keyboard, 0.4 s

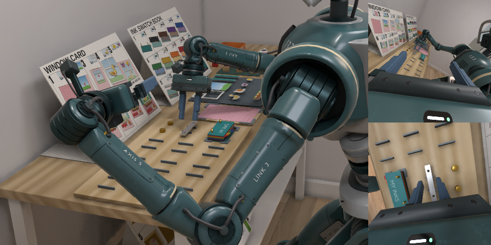R -14 591 1517, -14 91 -38, -93 0 37, 32. L -131 340 1027, 31 7 95, 90 -33 -27, 110. Base. Camera 652, -2 37 93, 100 5 0

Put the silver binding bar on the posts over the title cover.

R> f8
